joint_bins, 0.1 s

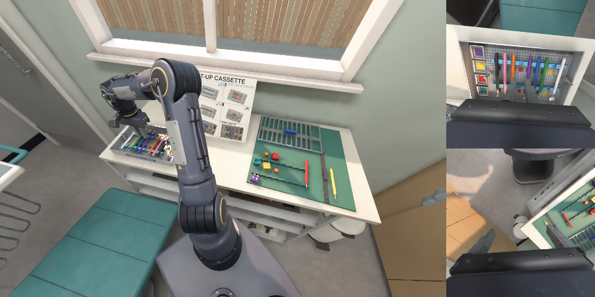R joints -16 13 10 77 -21 99 25, 413 -167 309, 0 0 -100, 0 100 0, 110. L joints 47 22 -65 81 28 70 -74, 41 671 99, 0 0 -100, -61 79 0, 17. Torso joints 414. Base. Head 52 52. Camera 19 60 621, 39 49 -78, 78 -62 0

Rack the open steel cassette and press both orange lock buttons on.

128 128 128 128 128 128 128 255 101 109 127 146 102 116 153 39 128 128 128 128 128 128
